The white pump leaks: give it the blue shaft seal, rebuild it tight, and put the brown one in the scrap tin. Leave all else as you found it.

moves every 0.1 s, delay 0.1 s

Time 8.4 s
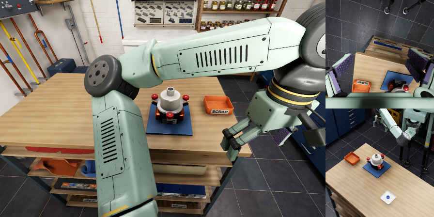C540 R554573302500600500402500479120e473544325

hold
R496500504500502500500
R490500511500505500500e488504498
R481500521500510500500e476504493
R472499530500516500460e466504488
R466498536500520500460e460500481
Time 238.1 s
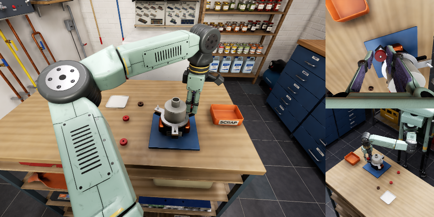C540 R530591363500600500478500403032e454543316

R500500500500440500500e500499499
R500500500500440500500e500501500
R500500500500439500500e500499499
R500500500500440500500e499500500
R499500500500440500500e499504502
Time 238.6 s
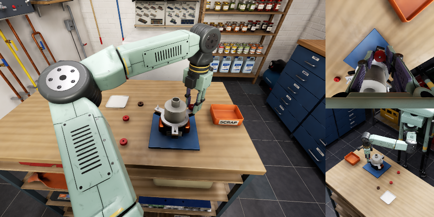C540 R530591363500600500578500437032e454543316

R500500500500440500500e499502501
R500500500500439500500e500501500
R500500499500439500500e500499499
R500500499500440500500e500501500
R500500500500440500500e500499500
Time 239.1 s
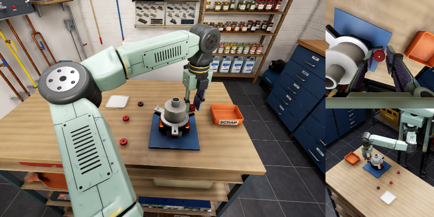C540 R530591363500600500590500543032e453544317

R500500500500442500485
R500500500500461500500e501494498
R500500500500487500500e500505502
R501500501500519500500
R501500501500546500500
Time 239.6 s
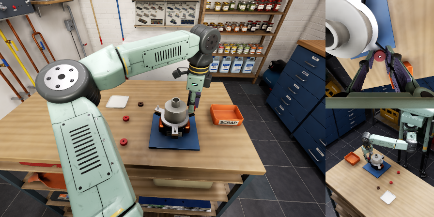C540 R530591362500600500533500594026e454543316

R501500501500559500500
R501500501500563500500
R501500501500563500500e501520509
R501500501500563500500e501513506
R501500501500561500500e500500500
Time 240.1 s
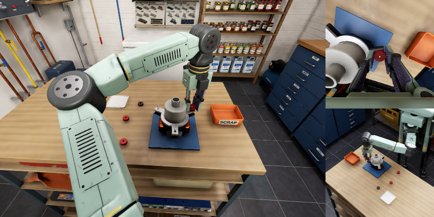C540 R530591362500600500597500524026e453552320

R501500501500561500500e501498500
R501500501500561500500
R501500501500563500500e500500500
R501500501500562500500
R501500501500561500500e501496499
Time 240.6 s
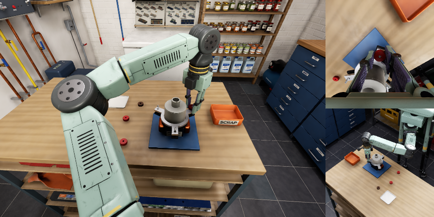C540 R530591362500600500563500423026e453553320

R501500501500561500500
R501500501500562500500e501498500
R501500501500561500500e501498500
R501500501500562500500
R501500501500562500500e501499500
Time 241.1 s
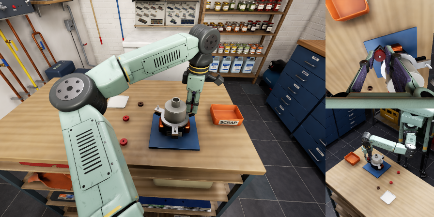C540 R530592362500600500458500409026e453552320

R501500501500561500500
R501500501500561500500e501496499
R501500501500563500500e501498500
R501500501501562500500
R501500501501558500500e501498500
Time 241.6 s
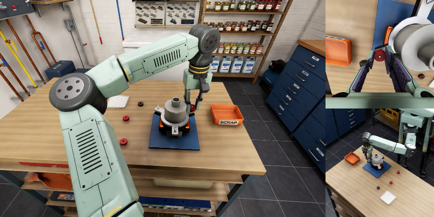C540 R530592362500600500400500499026e453552320

R501500501501537500500
R501500501501514500500
hold
hold
R500500500500500500500
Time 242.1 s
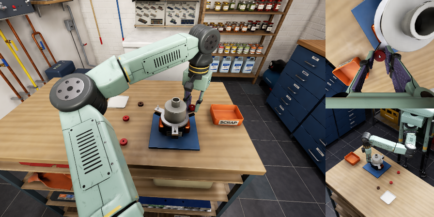C540 R530592362500600500414500551026e453552320

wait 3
R501500501501495500510
R502500502501486500506
R501500502500467500500
R500500501500450500500
R500499500500442500500
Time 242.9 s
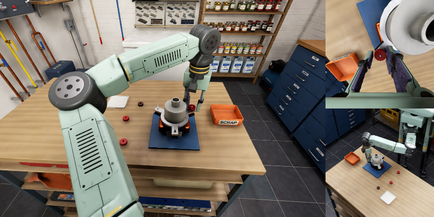C540 R530592363500600500404500528032e453550319

R500499500500439500500
R500500500500438500500e500490495
R500500500500440500500e500495497
R500500500500440499500e499501500
R500500501500440500500e499499499
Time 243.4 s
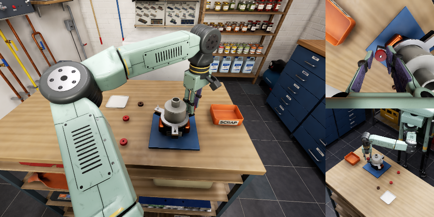C540 R530591363500600500432500427032e454544317

R500500500500440500500e500501501
R500500500500439500500e500499499
R500500500500440500500e499502500
R500500500500439500500e500498499
R500500500500439500500e499502501
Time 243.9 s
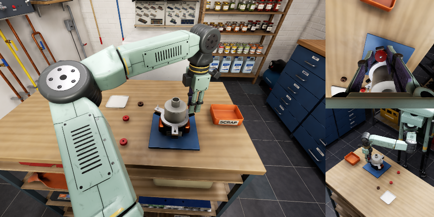C540 R530591363500600500536500407032e454544317

R500500500500440500500e499499499
R500500500500440500500e499502500
R500500499500440500500e500499499
R500500500500440500500e499501500
R500500500500440500500e500498499
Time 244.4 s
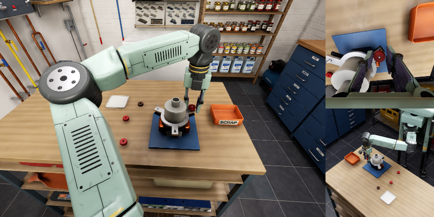C540 R530591363500600500600500493032e454544317

R500500500500440500500e500502501
R500500500500439500500e500499500
R500500500500439500500e500501501
R500500499500444500485e500500500
R501500499500461500500
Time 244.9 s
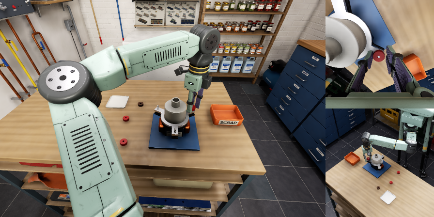C540 R530592363500600500550500587032e454544317

R500500500500485500500
R501500501500519500500
R501500502500546500500
R501500502500559500500
R501500502500562499500e500521509
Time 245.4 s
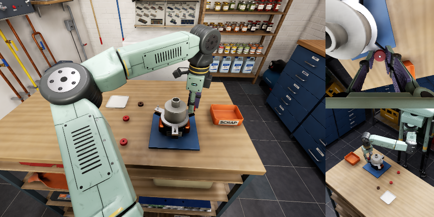C540 R530592362499600500547500588026e453546317

R501500502500562499500
R501500502500563500500e500510504
R501500502500561500500e500502501
R501500502500561500500
R501500502500562500500e501499500
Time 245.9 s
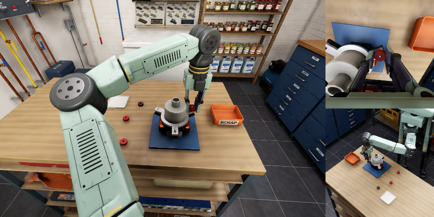C540 R530592362500600500600500495026e453552320

R501500502500562500500
R502500502500563499500e500497499
R502500502500562499500
R502500502500563499500e501499500
R502500502500563499500e500497499
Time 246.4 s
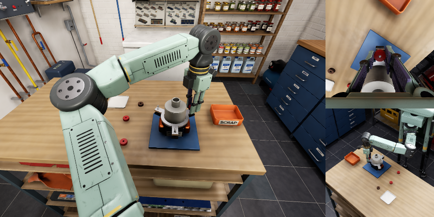C540 R530592363499600500540500408026e454553321

R502500502500561500500
R502500502500563500500e501501501
R502500502500563499500e500501500
R502500502500562499500e500498499
R502500502500561500500e501499500
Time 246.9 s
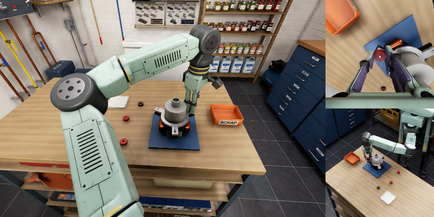C540 R530592363500600500433500426026e453553320

R502500501500562500500
R501500501500562500500e501500501
R501500501500558500500
R501500502500538500500e501501501
hold
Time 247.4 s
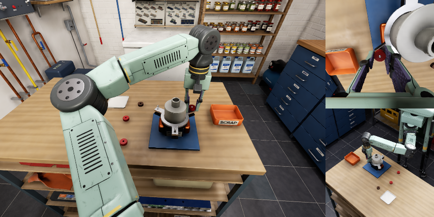C540 R530592363500600500403500526026e453553321

hold
hold
R500500500500500500500
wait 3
R501500501500496500510
R501500502501487500506
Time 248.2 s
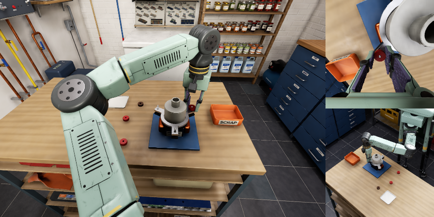C540 R530592362500600500407500536026e453553321

R501500502500468500500
R500500500500450500500
R499499500500441500500
R499499500500439500500
R500500501500440500500
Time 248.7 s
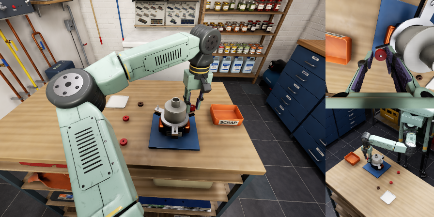C540 R530592363500600500404500471032e454548319

R500500500500441500500e500494497
R500500500501440499500e499498498
R500500500501439499500e499503501
R500499500500440500500
R500500500500440500500e501500501
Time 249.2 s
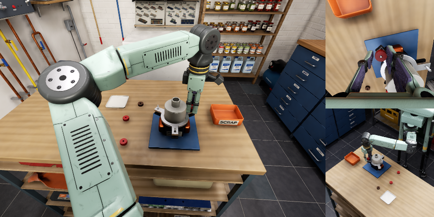C540 R530592363500600501485501401032e453544317

R500500500500440500500
R500501500500439499500e499503501
R500500500500439500500e500500500
R500500500500439500500e500503501
R500499500500440500500e500498499
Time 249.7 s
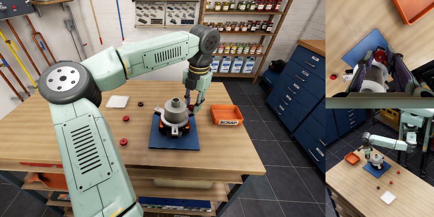C540 R530592363500600500583500444032e454544317

R500500499500440500500e499503501
R500500500500441500500
R500501500500440500500e499502500
R500500500500440500500e500500500
R500500500500440499500e499503501
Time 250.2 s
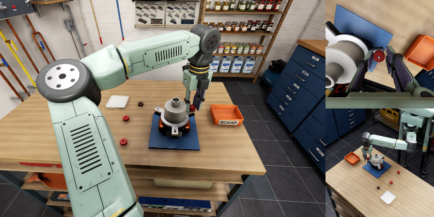C540 R530592363500600500587500550032e454543316

R500499500500439500500e500497499
R501500500500443500485
R501500500500462500500
R500500500500486500500
R500500501500519500500
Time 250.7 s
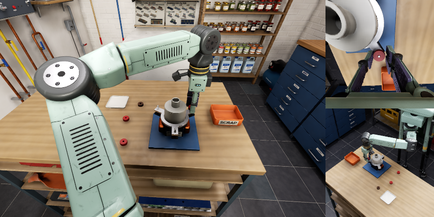C540 R530592363500600500507500600028e454541315

R500500502500546500500
R500500502500559499500e497522509
R500500502500561499500
R500500502501561500500
R500500503501562500500
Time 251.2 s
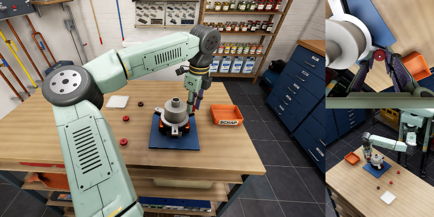C540 R530592362500600499573501569026e453547318

R500500503500561499500
R500500503500562499500e500506502
R500500503501561500500
R501500503501562499500e500497499
R501500503501563499500
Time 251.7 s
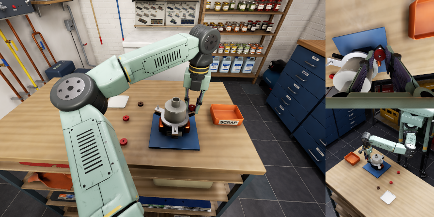C540 R530592362499600499594500465026e453553321

R501500503501562499500e500499500
R501500503501562499500e500499500
R502500503500562499500
R502500503500562499500e501500500
R502500502500563499500
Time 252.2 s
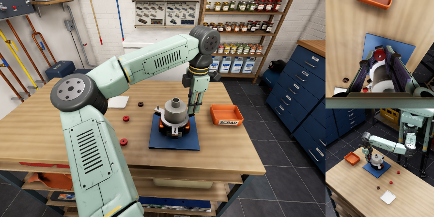C540 R530592363499600500509500400026e453553321

R502500502500562499500e500498499
R502500502500563499500e500499500
R502500502500563499500
R502500502500562499500e500500500
R502500501500562500500
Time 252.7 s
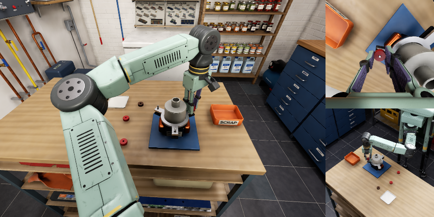C540 R530592363499600500414500449026e453553321

R502500501500558500500e500495498
R501500501500538500500
Re500495498
R501500501500503500500
hold
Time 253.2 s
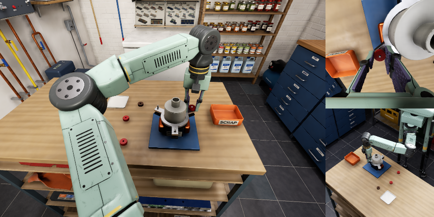C540 R530592363500600500403500524026e453551320

R501500501500503500500
R501500501500514500500
R501500501500525500500
R501500501500530500500
R501500501500531500500
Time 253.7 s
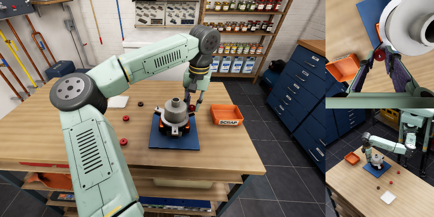C540 R530592363500600500409500542026e453552320

R501500501500532500500
R501500501500531500500
R501500501500520500500
hold
hold
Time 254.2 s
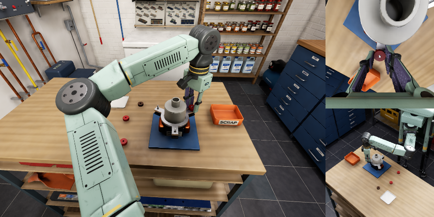C540 R530592363500600500439500580026e454556322

R500500500500500500500
hold
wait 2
R500500501500496500510
R501500501500487500506
R501500502500467500500
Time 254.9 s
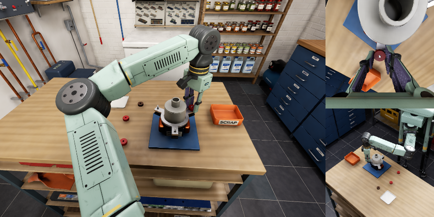C540 R530592363500600500438500579027e454556322

R500500501500450500500
R499499500500442500500
R500499500500443500485
R500500500500460500500
R500500500500483499500
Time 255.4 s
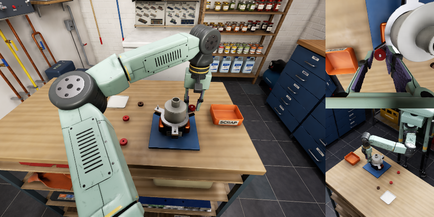C540 R530592363499600500400499506029e454550320

R501500499500506499500
R501500499500522500500
R501500499500529500500
R501500499500531500500
R501500499500531500500
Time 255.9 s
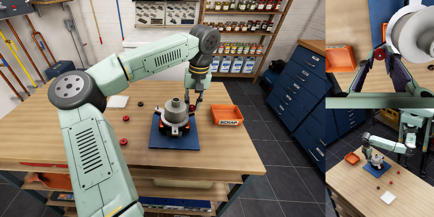C540 R530592363500600500401500515026e454551320

R501500499500529500500
R500500499500519500500
hold
hold
hold
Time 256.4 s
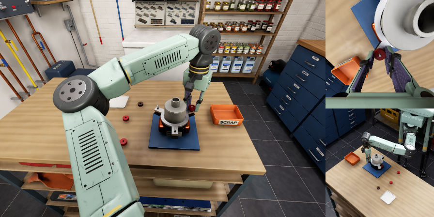C540 R530592363500600500413500550026e454554321

R500500499500512500500
R500500499500520500500
R500500500500516500500
hold
hold
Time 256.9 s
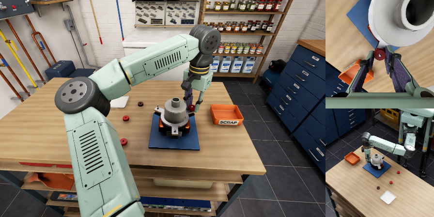C540 R530592363500600500424500565026e454555322

R499500500500502500510
R499500500500501500506
hold
hold
R501499500
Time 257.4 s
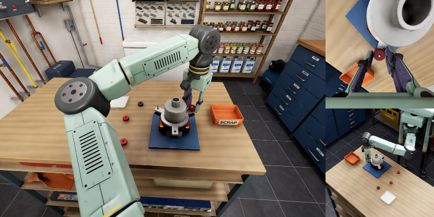C540 R530592363500600500425500566032e454556321

R500491500
R500481500500499500500
R498468500500493500500
R494458500500484500510
R485455501500471500500
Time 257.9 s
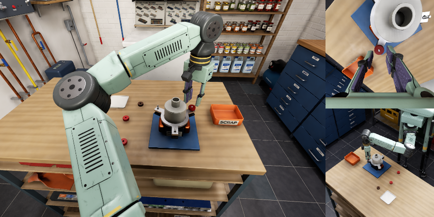C540 R529581363500600500420500560032e455551321

R474458502500460500500e494468480
R462471504500454500500
R452484505500450500500
R447500505500450500500
R447511505500450500500
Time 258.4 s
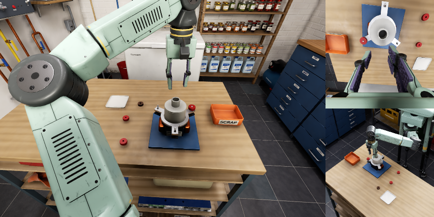C540 R511566365500600501401500486042e450538310

R449518505500450500500
R451522505500450500500e476498474
R453526504500451500500e478499475
R455529504500451500500e478512483
R457532504500451500500e479517486
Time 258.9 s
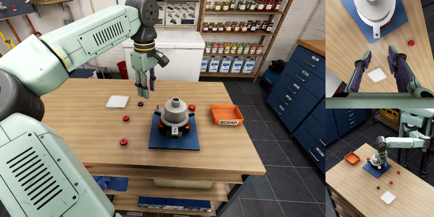C540 R484577367500600500452500412042e435537296

R459533505500452500500
R460535503500453500500
R463536503500458500500
R470536503500468500500e487515490
R481530502500481500500e488523497
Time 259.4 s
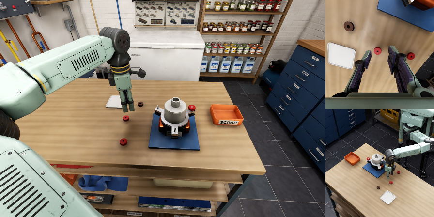C540 R463596369500600500534500406042e426544288

R491521501500491501500e491520499
R497511500
hold
hold
hold
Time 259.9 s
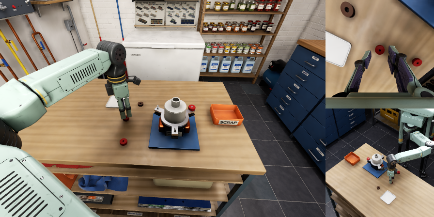C540 R460604369500600500545500411042e422551288

R500506500501501500500
R500513500501502499500
R499519499
R499518500500501500500
R500514500
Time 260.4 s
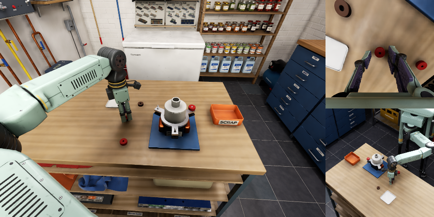C540 R459610369500600501543500410042e421553287

R501509500500500500475
R500505500500499500500
R500502500500498500500
R500500500500498500500
hold
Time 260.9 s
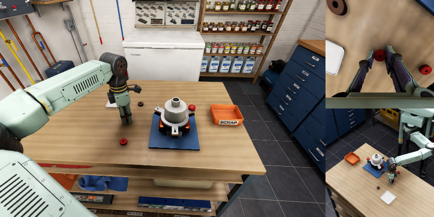C540 R460613369500600500544500410027e421555287

hold
R500491500500498500500
R501482500500494500500
R503477500500483500500
R506476499500470500500
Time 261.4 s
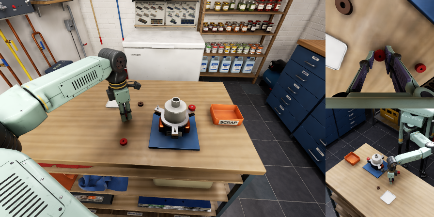C540 R460608369500600501551500414026e421553287

R509476498500459500500
R512476498500452500500e506489503
R514478498499449500500e505494504
R516480498499448499500e505497506
R518481498500449500500e508490504
